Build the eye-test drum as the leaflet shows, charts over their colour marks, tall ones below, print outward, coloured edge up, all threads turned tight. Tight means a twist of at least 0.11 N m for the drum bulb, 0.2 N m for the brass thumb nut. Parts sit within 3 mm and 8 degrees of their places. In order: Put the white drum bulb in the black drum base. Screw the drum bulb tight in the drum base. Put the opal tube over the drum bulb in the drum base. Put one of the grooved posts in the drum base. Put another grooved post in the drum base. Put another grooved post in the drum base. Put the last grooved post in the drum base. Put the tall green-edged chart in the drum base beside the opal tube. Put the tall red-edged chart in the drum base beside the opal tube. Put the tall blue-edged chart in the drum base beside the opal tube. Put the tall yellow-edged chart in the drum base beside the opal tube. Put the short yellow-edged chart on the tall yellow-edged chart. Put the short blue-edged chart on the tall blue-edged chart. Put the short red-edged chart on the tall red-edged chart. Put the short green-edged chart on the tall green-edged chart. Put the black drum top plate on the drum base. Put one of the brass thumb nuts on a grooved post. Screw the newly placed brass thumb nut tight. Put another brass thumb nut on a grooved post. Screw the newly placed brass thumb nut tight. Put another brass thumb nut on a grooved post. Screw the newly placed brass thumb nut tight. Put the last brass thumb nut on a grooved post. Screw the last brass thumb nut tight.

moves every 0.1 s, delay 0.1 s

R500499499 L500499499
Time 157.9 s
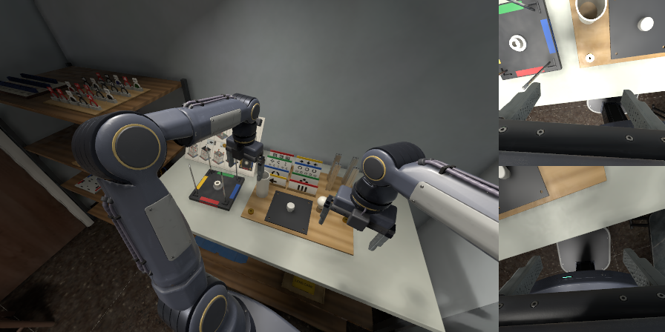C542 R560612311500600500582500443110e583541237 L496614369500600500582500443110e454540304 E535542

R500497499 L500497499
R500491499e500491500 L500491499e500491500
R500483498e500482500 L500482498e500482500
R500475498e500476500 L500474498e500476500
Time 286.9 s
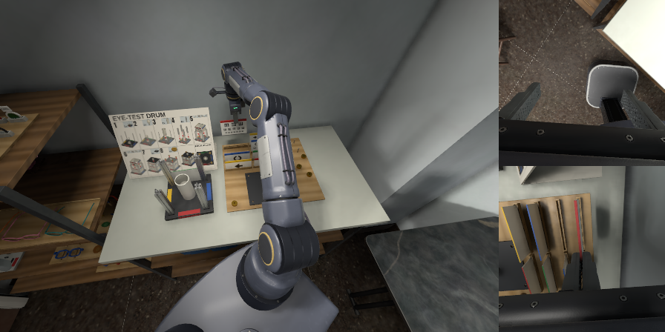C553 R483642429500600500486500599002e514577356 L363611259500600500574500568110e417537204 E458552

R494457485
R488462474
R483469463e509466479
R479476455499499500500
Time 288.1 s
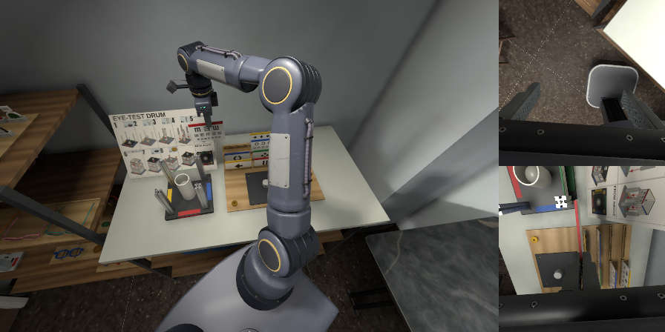C553 R461615384500600500484500599002e519547332 L363611259500600500574500568110e417537204 E458552

R475496448500499500500
R475497448
R476497449499499500500
R476498449499499500500
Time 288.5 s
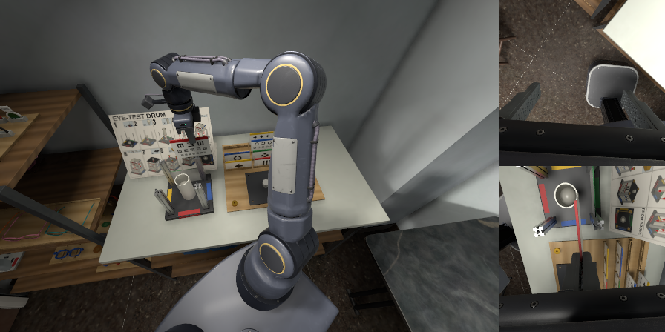C553 R451614363500600500483500598002e519542325 L363611259500600500574500568110e417537204 E458552

R477500450
R479505455
R485511466
R491517478
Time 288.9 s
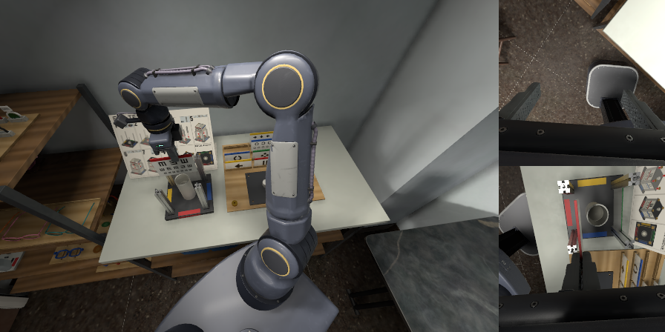C553 R441615343500600500482500598002e515541322 L363611259500600500574500568110e417537204 E458552

R497522491
R500523498
R501515500
hold
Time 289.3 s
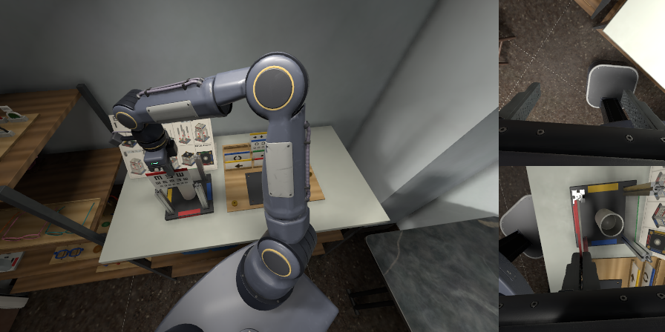C553 R438623337500600500482500598002e512541322 L363611259500600500574500568110e417537204 E458552

hold
hold
R501499500500499500500
R501500500
R502501500
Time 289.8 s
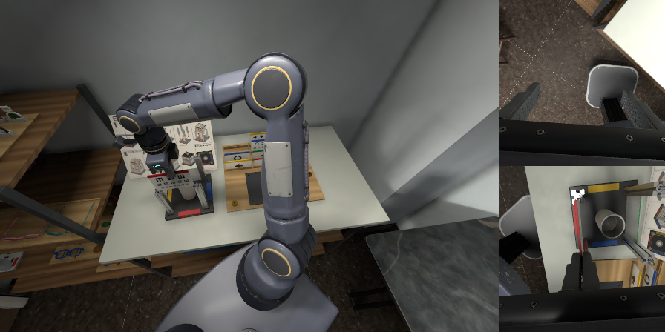C553 R438625337500600500481500598002e511542323 L363611259500600500574500568110e417537204 E458552

R504503499
hold
hold
R501499500
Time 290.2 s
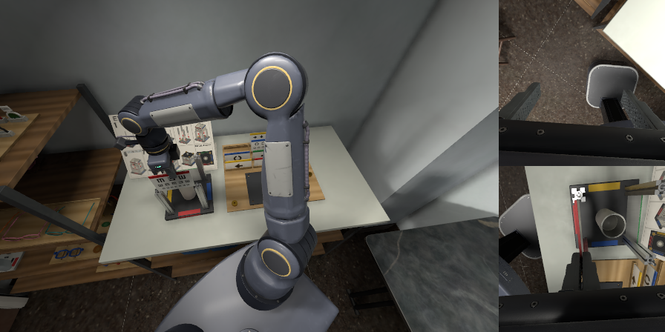C553 R439626337500600500481501598002e512542323 L363611259500600500574500568110e417537204 E458552

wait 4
R502500500
hold
hold
R501499499
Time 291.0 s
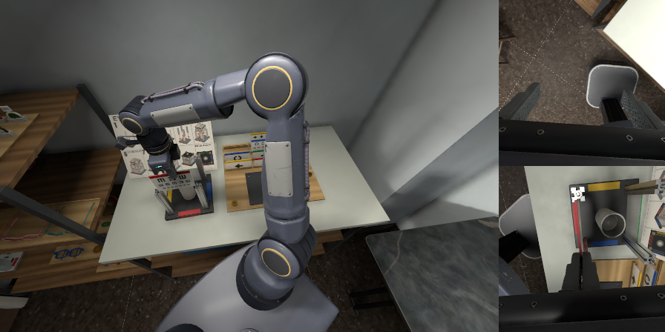C553 R439626338500600499481501598002e512542323 L363611259500600500574500568110e417537204 E458552

hold
R501500499
R501502500
R501504500
R501505500
R501505499
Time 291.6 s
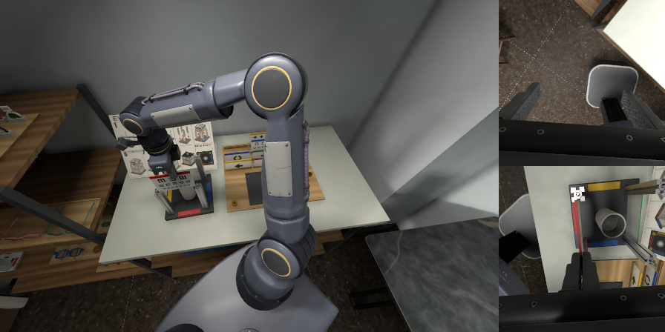C553 R439627338500600499481501598002e512542323 L363611259500600500574500568110e417537204 E458552

R501504499
R501503500
hold
hold
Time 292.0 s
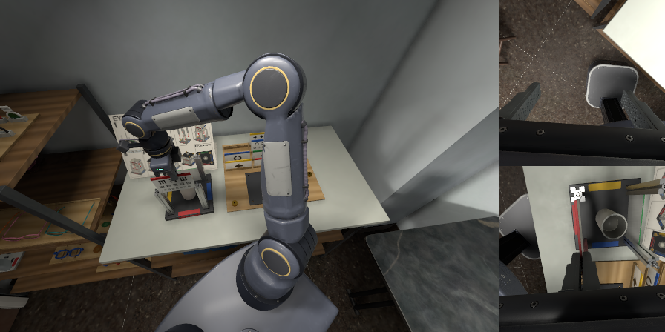C553 R439629338500600500481501598002e511542324 L363611259500600500574500568110e417537204 E458552

R501499499
hold
R501504499
R501512499
R501523500
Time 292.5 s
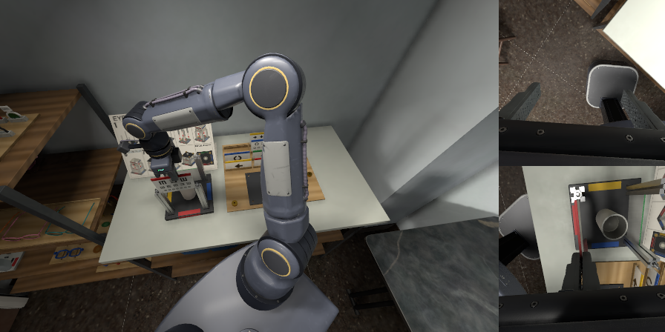C553 R439630338500600500481500598002e511542324 L363611259500600500574500568110e417537204 E458552

R501532500e491509511
R501538500e488511513
R501542499e485512513
R501543499
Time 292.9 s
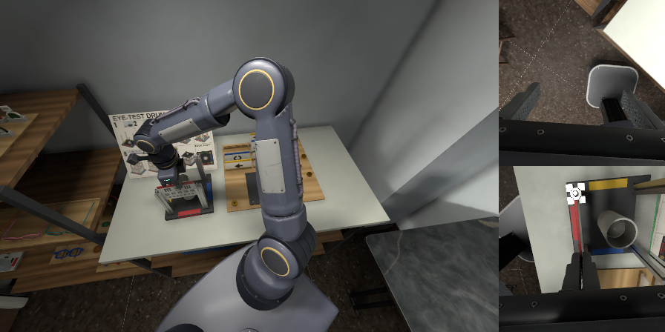C553 R439644338500600499481501598002e507545327 L363611259500600500574500568110e417537204 E458552

R501544499
R501539499
R502533499
R502526499
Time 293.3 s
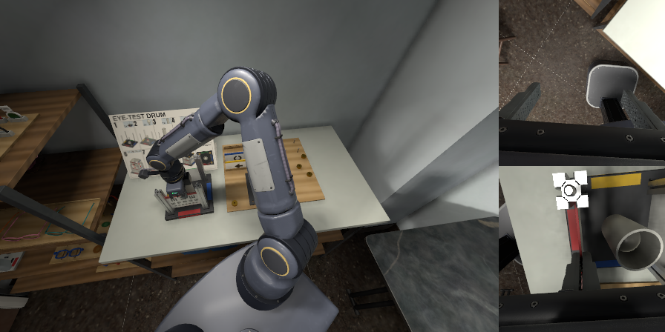C553 R439661338500600499481501598002e499551332 L363611259500600500574500568110e417537204 E458552

R501516500
R501508500
hold
hold
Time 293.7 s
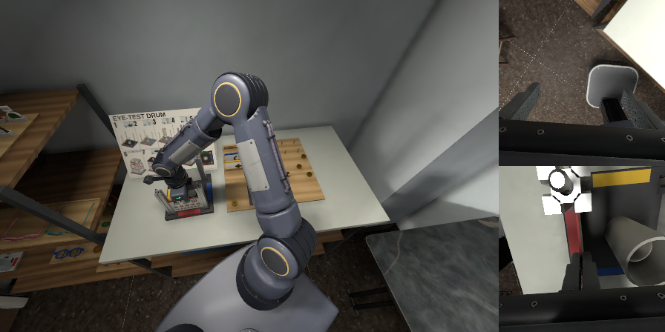C553 R439667338500600500481500598002e496554334 L363611259500600500574500568110e417537204 E458552

R501501499500500500524
hold
hold
hold
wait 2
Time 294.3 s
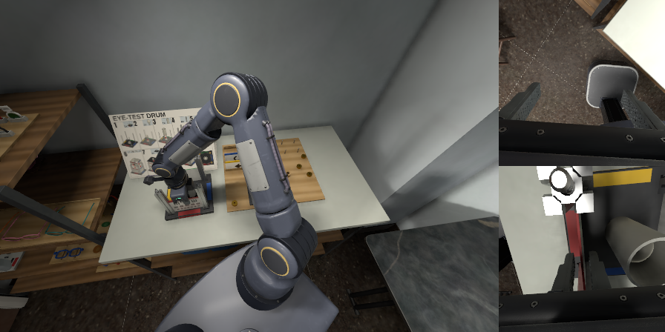C553 R439668337500600500481500598025e495554334 L363611259500600500574500568110e417537204 E458552

R501496500
R501485500
R500471500
R501457499
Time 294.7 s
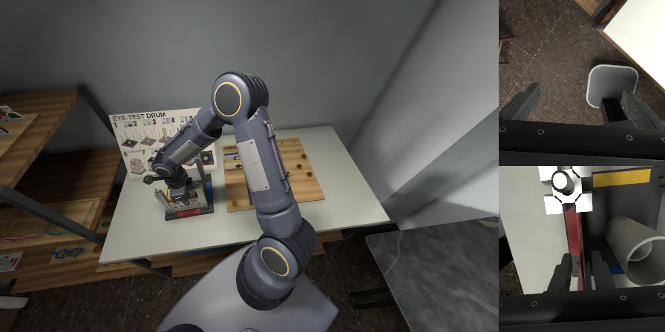C553 R439666338500600500481500598026e497553334 L363611259500600500574500568110e417537204 E458552

R502451500
R506454505
R512461511
R522469522500501500500
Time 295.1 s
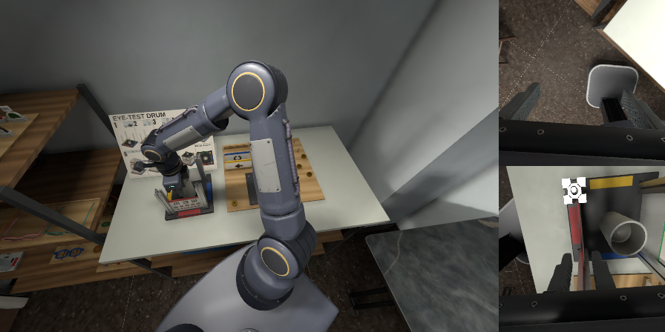C553 R440648338500600500481500598026e505547329 L363611259500600500574500568110e417537204 E458552

R530477530
R537484537
R540490540
R541496541500501500500
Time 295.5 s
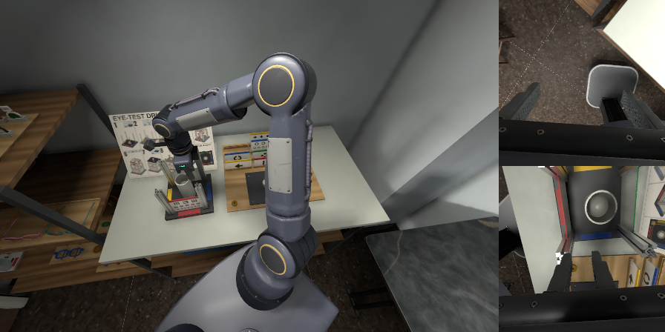C553 R451637350500600500482500598026e517543327 L363611259501600500574500568110e417537204 E458552

R540500541
R541503541
R542504542
R541505541501501500500
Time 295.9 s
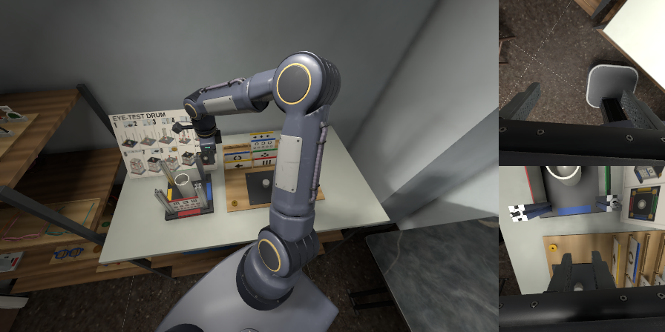C553 R467637367499600499482501598026e525543327 L363611259500600500574500568110e417537204 E458552

R540505540
R541505541
R541505541500501499500
R541506542
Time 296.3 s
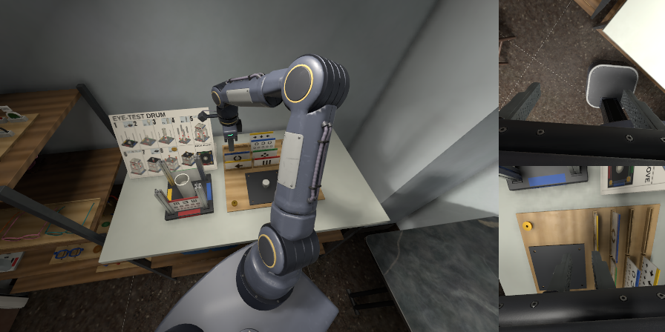C553 R483639384499600500483500599026e529546330 L363611259500600500574500568110e417537204 E458552

R540507540
R540508540501501500500
R540511540
R540515540e509525524
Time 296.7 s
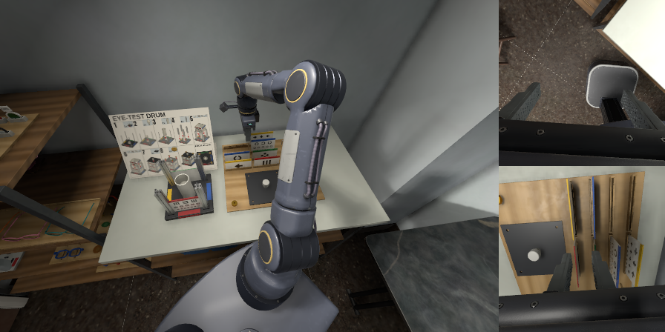C553 R500642401500600499484500599026e532552337 L363611259500600500574500568110e417537204 E458552

R537519537
R533526533
R527531527501501500500
R517532517
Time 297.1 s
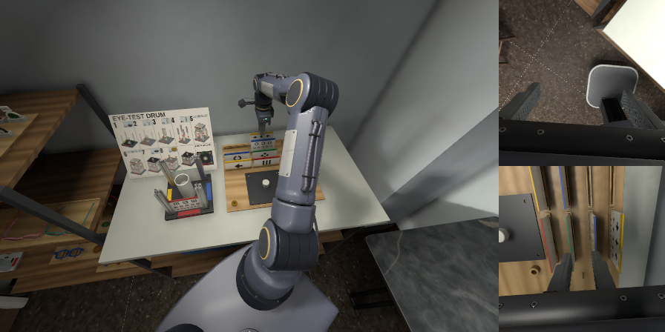C553 R515650417500600499485501599026e535563347 L363611259500600500574500568110e416537204 E458552

R509528509
R503516503
hold
R500499498
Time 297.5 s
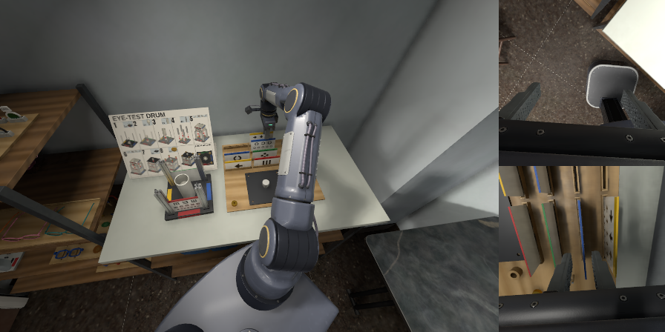C553 R520662422500600500486500599026e536571352 L363611259500600500574500568110e416537204 E458552

hold
R500500499
R500507499
R500515499
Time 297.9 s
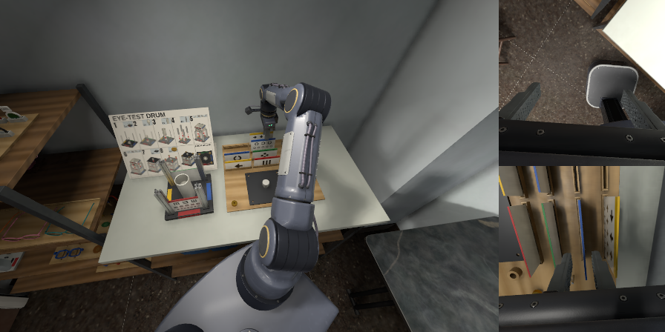C553 R520662422500600500486500599026e536571352 L363611259500600500574500568110e417537204 E458552

R500519498
R501517499500500500474
R501510499
R501505499
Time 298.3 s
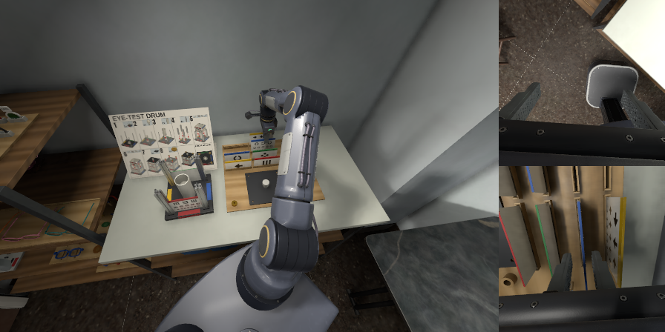C553 R520669422500600500486500599026e535574354 L363611259500600500574500568110e416537204 E458552

hold
hold
hold
hold
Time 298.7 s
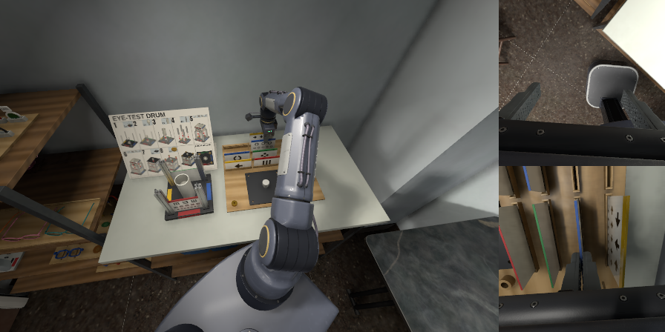C553 R520670422500600500486500599002e535574354 L363611259500600500574500568110e417537204 E458552

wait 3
R499499499
R499498499
R499498499
hold
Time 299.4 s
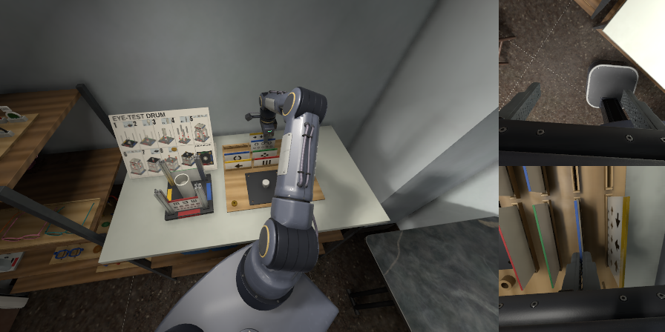C553 R520670422500600500486500599002e535574354 L363611259500600500574500568110e416537204 E458552

hold
R500485499
R500470499
R500454498
